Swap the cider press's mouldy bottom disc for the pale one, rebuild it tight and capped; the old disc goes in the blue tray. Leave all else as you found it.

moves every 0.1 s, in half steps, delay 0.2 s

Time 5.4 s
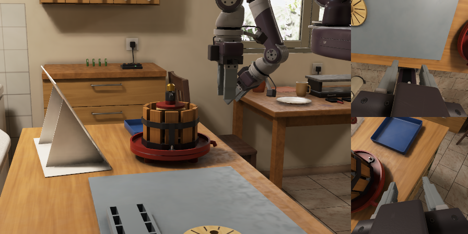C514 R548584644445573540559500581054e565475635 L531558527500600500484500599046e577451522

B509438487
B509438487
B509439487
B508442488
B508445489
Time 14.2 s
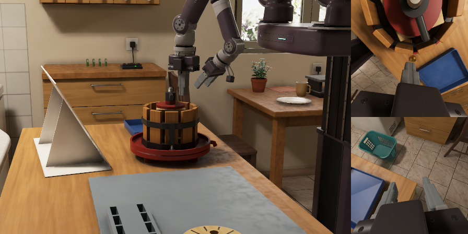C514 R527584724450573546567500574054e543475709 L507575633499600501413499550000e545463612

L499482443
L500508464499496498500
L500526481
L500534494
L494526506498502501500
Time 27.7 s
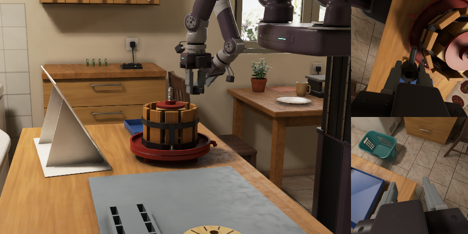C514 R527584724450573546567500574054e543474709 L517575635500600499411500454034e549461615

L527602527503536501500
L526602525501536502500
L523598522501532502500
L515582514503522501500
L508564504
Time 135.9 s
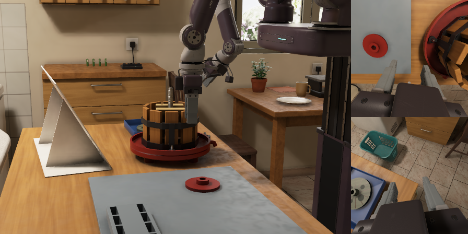C514 R525584724449573545566500575054e544475709 L512584565500600501493499600052e544464570

L521564412
L523562415
L521554427
L514540444498502501500
L509524465
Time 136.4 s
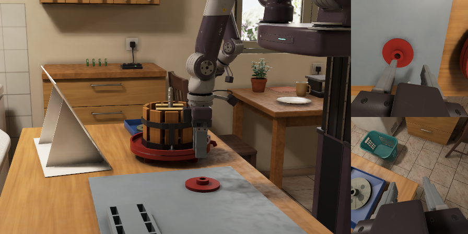C514 R525584724449573545566500575054e544475709 L517602543500600501494499600052e543479553

L505510485
hold
hold
hold
hold
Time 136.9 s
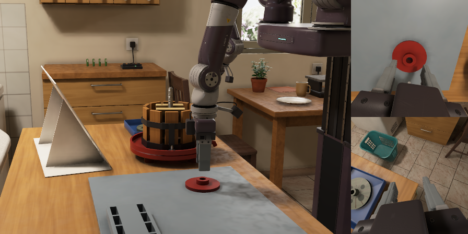C514 R525584724449573545566500575054e544475709 L518606536500600500495500600052e544485547

L502524499
L502546499
L501552497
L501544497
L502524499
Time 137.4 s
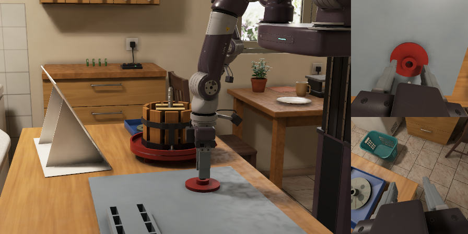C514 R525584724449573545566500575054e544475708 L518613537500600500495500600052e544490547

hold
L503498501
hold
hold
L502498499500500500460
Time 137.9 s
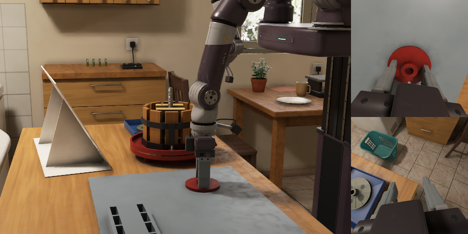C514 R525584724449573545566500575054e544475709 L518617536500600500495500600052e543496547

L502498499500500500460
L502498499500500500462
hold
L503486501
L501460502
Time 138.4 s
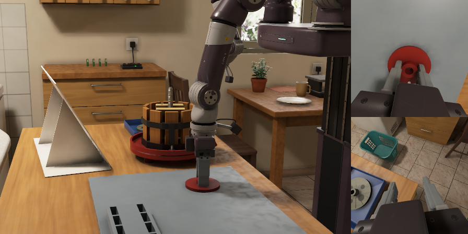C514 R525584724449573545566500575054e544475709 L518617536500600500495500600034e543496547

L495438515
L489430540
L484424561
L481422573
L478424576
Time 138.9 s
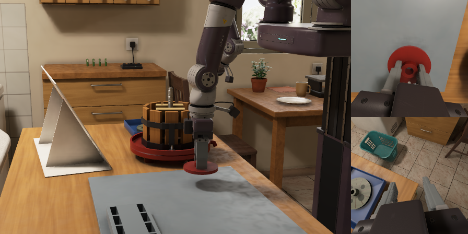C514 R525584724449573545566500575054e544475709 L516605542500600500494500600034e543485550

L478426576
L478426576
L478426576
L477426578
L477426578
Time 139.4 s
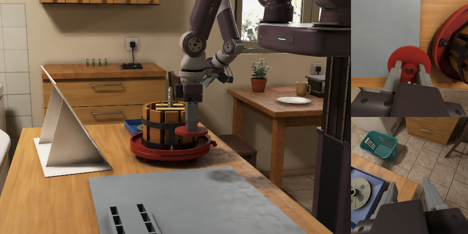C514 R525584724449573545566500575054e544475708 L511587561500600499495501600034e543468566

L477428578
L476430581
L477434583
L475438583
L473450586
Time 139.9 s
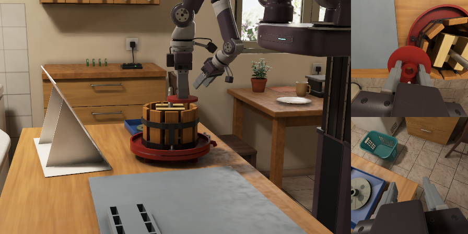C514 R525584724449573545566500575054e544475708 L504567585500600500495500600034e546455580

L473464590
L476478581
L482486562
L490490538
hold
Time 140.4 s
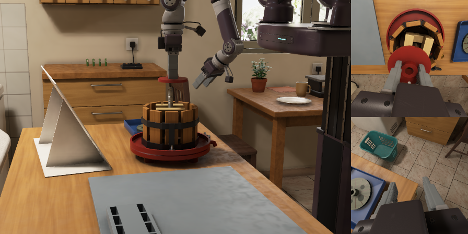C514 R525584724449573545566500575054e544475708 L498558605501600500495501600034e547453592

hold
hold
L502496499
L503506501
L502524499
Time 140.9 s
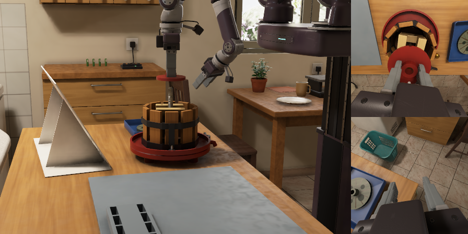C514 R525584724449573545566500575054e544475708 L497557610500600500495500600034e547454595

L501534497
L501528497
L504528499
L504534499
L504544499
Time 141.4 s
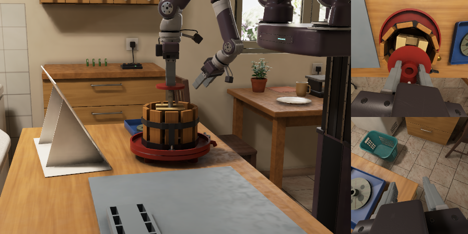C514 R525584724449573545566500575054e544475708 L496565611500600500495500600034e544459595

L504548499
L504544499
L502532499
L504516499
L504504499
